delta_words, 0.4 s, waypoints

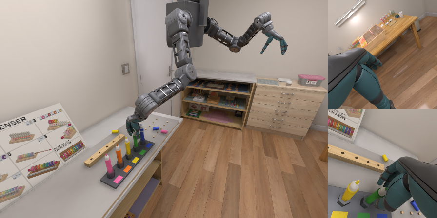R -157 446 627, 1 100 -1, -68 1 73, 31, tips 15 24 124, 24 70 125, 6 70 125, -10 40 65. L 723 93 1053, 0 100 0, -81 0 58, 96, tips 15 12 123, 21 -106 124, 4 -106 125, -13 -107 122. Base. Camera 570, -1 43 90, 100 1 0

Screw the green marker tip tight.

R left 1 down 1 near 2 tipnear 1 ccw 52t500500500i500499500m500501500r500500500 L right 0 B500500500
